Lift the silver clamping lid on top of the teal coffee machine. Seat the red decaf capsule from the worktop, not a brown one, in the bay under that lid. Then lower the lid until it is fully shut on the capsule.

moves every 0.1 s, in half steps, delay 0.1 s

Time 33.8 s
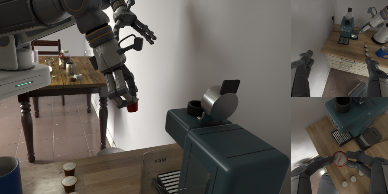C520 R495545373549587494482503402027t500477630i512521630m488522630e442499384 L491520459540559430414498449126t500575645i512426647m488426647e444494501

R566438484506532480500t500508496
R573450484506532480500
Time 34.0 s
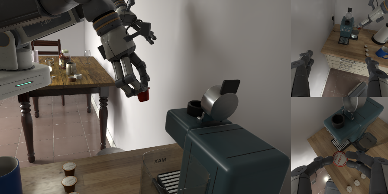C520 R503536371555583488468508405027t500477630i512521630m488522630e447492385 L491520459540559430414498449126t500575645i512426647m488426647e444494501

R576466484507532478500
R571478485507530481500
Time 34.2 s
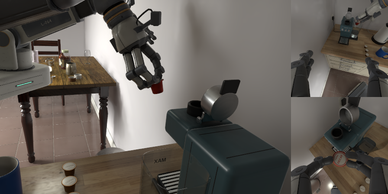C520 R511532369559579484459512410027t500477630i512521630m488522630e453491385 L491520459540559430414498449126t500575645i512426647m488426647e444494501

R555490488505522485500
R535496492502516489500
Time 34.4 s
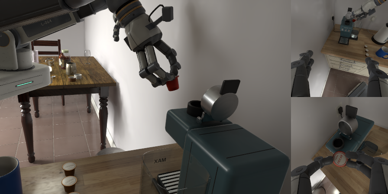C520 R516530368561576481452516414027t500477630i512521630m488522630e456491386 L491520459540559430414498449126t500575645i512426647m488426647e444494501

R516500495
hold
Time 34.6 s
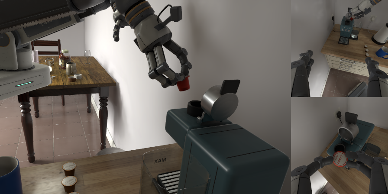C520 R521530366563574477447519417027t500477630i512521630m488522630e459492386 L491520459540559430414498449126t500575645i512426647m488426647e444494501

hold
hold
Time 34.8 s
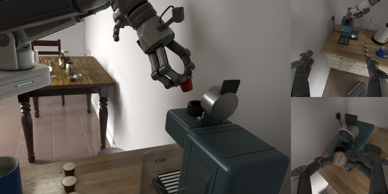C520 R522530366563574477447520417027t500477630i512521630m488522630e459492386 L491520459540559430414498449126t500575645i512426647m488426647e444494501

R497498502
hold
hold
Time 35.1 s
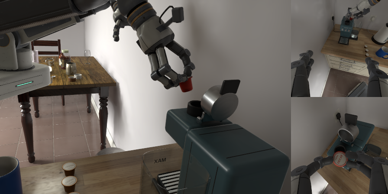C520 R522530366563574477447519417027t500477630i512521630m488522630e459492386 L491520459540559430414498449126t500575645i512426647m488426647e444494501

R497496502
hold
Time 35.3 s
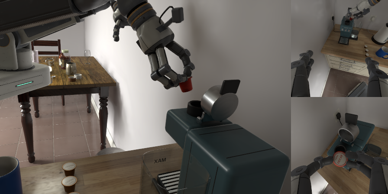C520 R522530367563574477447519417027t500477630i512521630m488522630e459492387 L491520459540559430414498449126t500575645i512426647m488426647e444494501

hold
hold
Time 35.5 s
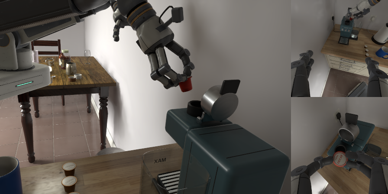C520 R522530367563574477447519417027t500477630i512521630m488522630e459492387 L491520459540559430414498449126t500575645i512426647m488426647e444494501

R511504495
R526510493
R530516490
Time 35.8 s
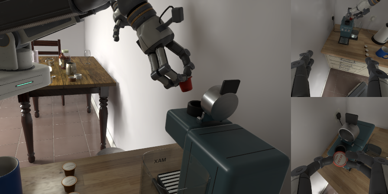C520 R522531367563574477447519417027t500477630i512521630m488522630e460493386 L491520459540559430414498449126t500575645i512426647m488426647e444494501

R522518493
R513520494
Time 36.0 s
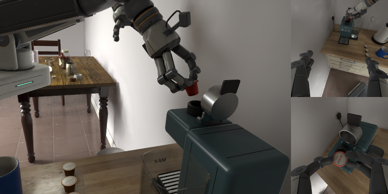C520 R526533365563574477447519417027t500477630i512521630m488522630e464495385 L491520459540559430414498449126t500575645i512426647m488426647e444494501

R508522495
R507518496
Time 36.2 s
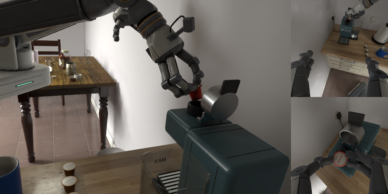C520 R528536365563574477447519417027t500477630i512521630m488522630e466497385 L491520459540559430414498449126t500575645i512426647m488426647e444494501

R507514496t500506497i500497499m500496500
R503508498t500502499i500499500m500499500
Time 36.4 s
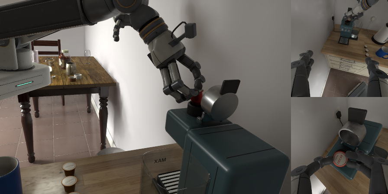C520 R529538364563574477447519417027t500477630i512521630m488522630e466499384 L491520459540559430414498449126t500575645i512426647m488426647e444494501

Rt500499500i500501500m500501500
Rt500498500i500502500m500502499
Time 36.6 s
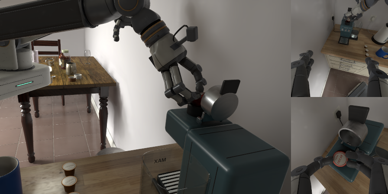C520 R529539364563574477447519417027t500477630i512521630m488523631e467499384 L491520459540559430414498449126t500575645i512426647m488426647e444494501

Rt500496500i500504500m500503499
Rt500495500i500505500m500504500
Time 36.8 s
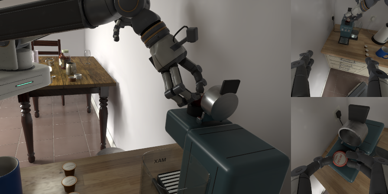C520 R529539364563574477447519417030t500476630i512522630m488524630e467499384 L491520459540559430414498449126t500575645i512426647m488426647e444494501

Rt500492500i500508500m500507500
Ri500507500
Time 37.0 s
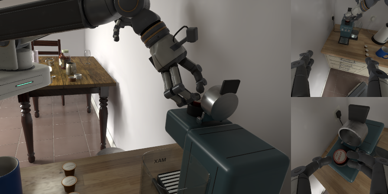C520 R529539364563574477447519417034t500474630i512524630m488526630e467499384 L491520459540559430414498449126t500575645i512426647m488426647e444494501

hold
hold
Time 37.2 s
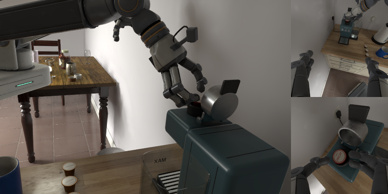C520 R529539364563574477447519417043t500469629i512529630m488530630e467499384 L491520459540559430414498449126t500575645i512426647m488426647e444494501

hold
hold
hold
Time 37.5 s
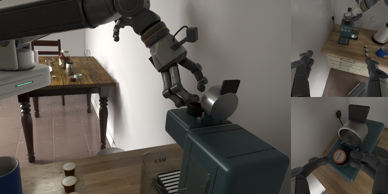C520 R529539364563574477447519417047t500467630i512531630m488531631e467499384 L491520459540559430414498449126t500575645i512426647m488426647e444494501

R497496499
hold
Rm500500501
R497496499
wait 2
R491480497496500493500
R483464489489498486500
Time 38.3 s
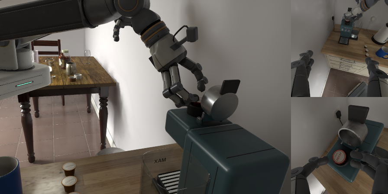C520 R529538364564574477447519417047t500467630i512531630m488531631e466499384 L491520459540559430414498449126t500575645i512426647m488426647e444494501

R483452478481494479500
R493448464476492475500
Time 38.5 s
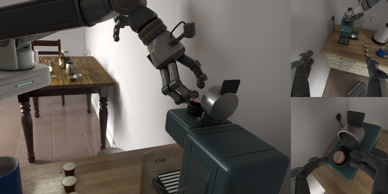C520 R528534362568569474449518416047t500467630i512531630m488531631e461498384 L491520459540559430414498449126t500575645i512426647m488426647e444494501

R507446448473492472500
R516448437472494471500
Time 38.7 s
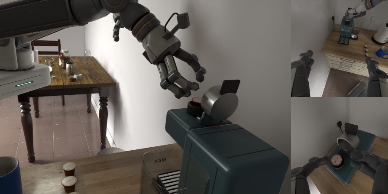C520 R527530360573562472452516414047t500467630i512531630m488531631e459498383 L491520459540559430414498449126t500575645i512426647m488426647e444494501

R525454436472494471500
R533460440473492470500
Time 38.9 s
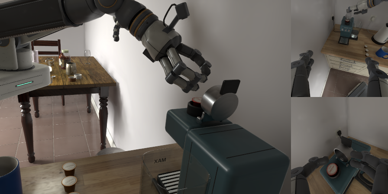C520 R530524352581549467457511411047t500467630i512531630m488531631e457500378 L491520459540559430414498449126t500575645i512426647m488426647e444494501

R537474454474492471500
R538488471475494473500
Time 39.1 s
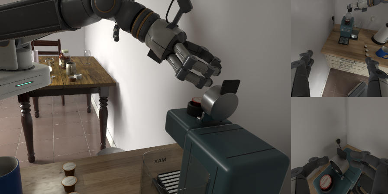C520 R534520346586538465460506409047t500467630i512531630m488531631e459503374 L491520459540559430414498449126t500575645i512426647m488426647e444494501

R531498489481496481500
R525508503487496487500
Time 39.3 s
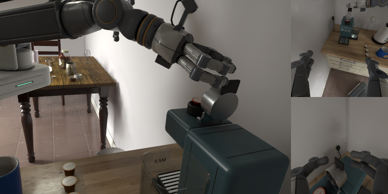C520 R538519343589527464462502407047t500467630i512531630m488531631e460508373 L491520459540559430414498449126t500575645i512426647m488426647e444494501

R523514516
R519518526
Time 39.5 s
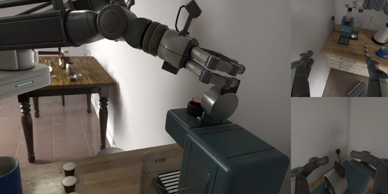C520 R540520343590524464463500407047t500467630i512531630m488531631e461509373 L491520459540559430414498449126t500575645i512426647m488426647e444494501

R506502534502502503500
R491486544505504508500
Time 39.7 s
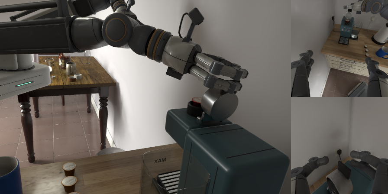C520 R543522346591523464463500407047t500467630i512531630m488531631e464512377 L491520459540560430414498449126t500575645i512426647m488426647e444494501

R480478558509504518500
R475480568511506524500m500500499
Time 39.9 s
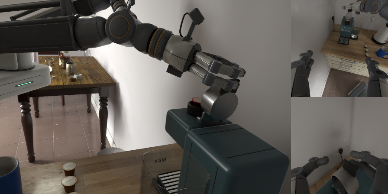C520 R542521350590525464462500407047t500467630i512531630m488532631e463510379 L491520459540560430414498449126t500575645i512426647m488426647e444494501

R472492575511506528500
R472506575512506530500
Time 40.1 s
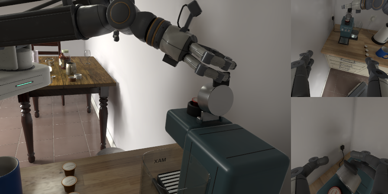C520 R539520358586536463460501408047t500467630i512531630m488532631e463502388 L491520459540559430414498449126t500575645i512426647m488426647e444494501

R475520571514506529500
R478532565514508529500m500499500
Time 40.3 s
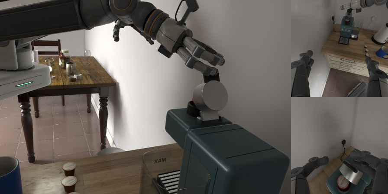C520 R537521366581547463458500409047t500467630i512531630m488532630e464498394 L491520459540559430414498449126t500575645i512426647m488426647e444494501

R481540555512506526500
R485542543511506524500
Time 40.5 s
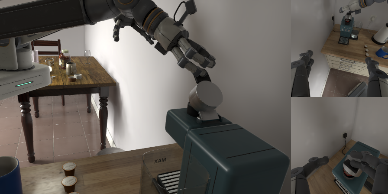C520 R535526372575556464456501410047t500467630i512531630m488532630e465498399 L491520459540559430414498449126t500575645i512426647m488426647e444494501

R488538529509504518500
R492530517505502511500
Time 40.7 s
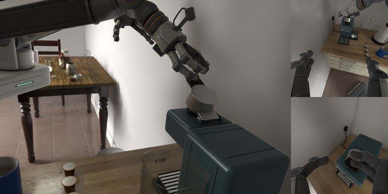C520 R533530376569563465454500411047t500467630i512531630m488531630e467498402 L491520459540559430414498449126t500575645i512426647m488426647e444494501

R494528509
R496526505
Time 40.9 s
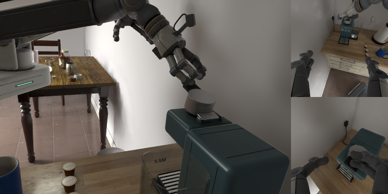C520 R533533377568565465454500411047t500467630i512531630m488531630e467499402 L491520459540559430414498449126t500575645i512426647m488426647e444494501

R496526505
R496524505
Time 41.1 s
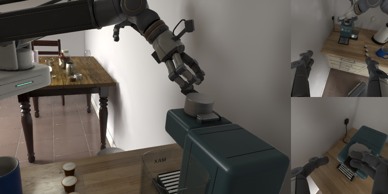C520 R533536378567565465454500411047t500467630i512531630m488531630e467501402 L491520459540559430414498449126t500575645i512426647m488426647e444494501

R497524507m500501501
Rm500501502
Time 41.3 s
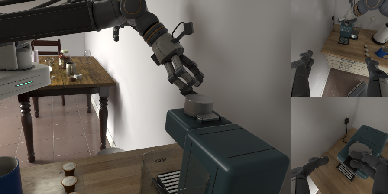C520 R532537378568564465454499411046t500467630i512531630m488531629e467503403 L491520459540559430414498449126t500575645i512426647m488426647e444494501

R499518503
Rm500501503
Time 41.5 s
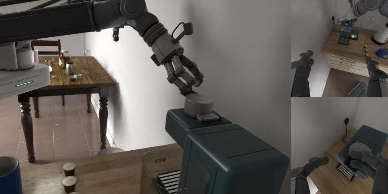C520 R532537378567565464454498411047t500467630i512531630m488531628e467503403 L491520459540559430414498449126t500575645i512426647m488426647e444494501

Rm500501504
R497508502504502499500t500496506i500509512m500512516
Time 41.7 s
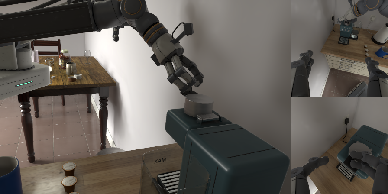C520 R532537378567565464454498411047t500467630i512531630m488531628e467503403 L491520459540559430414498449126t500575645i512426647m488426647e444494501

R493490504t500490514i500513516m500518521
R484470508t500487515m500519520
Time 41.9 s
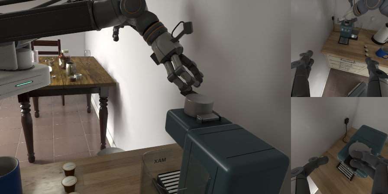C520 R531535380567565464454499411057t500463636i512540641m488534640e467501404 L491520460540559430414498449126t500575645i512426647m488426647e444494501

R469456511i500505505m500516511
R451444520t500495503m500508503 L499498498
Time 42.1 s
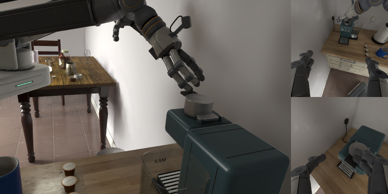C520 R529532381566566465454499411075t500454646i512545646m488548650e464497405 L491521459540559430414498449126t500575645i512426647m488426647e444494501

R438440529t500499500m500499498 L496496501
R442454528m500496496
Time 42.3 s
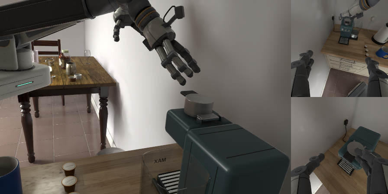C520 R523526383567565465454500411077t500453646i512545646m488549650e458493407 L491520459540559430414498449126t500575645i512426647m488426647e444494501

R455470522
R471482514
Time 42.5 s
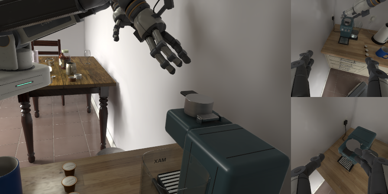C520 R519523386567565465454500411075t500453646i512545646m488546647e454490409 L491520459540559430414498449126t500575645i512426647m488426647e444494501

hold
hold
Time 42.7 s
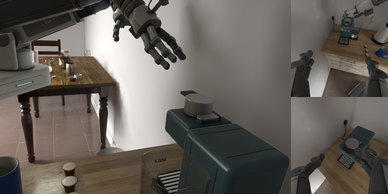C520 R517522387567565465454500411075t500454646i512545646m488546647e452490410 L491520459540559430414498449126t500575645i512426647m488426647e444494501

hold
hold
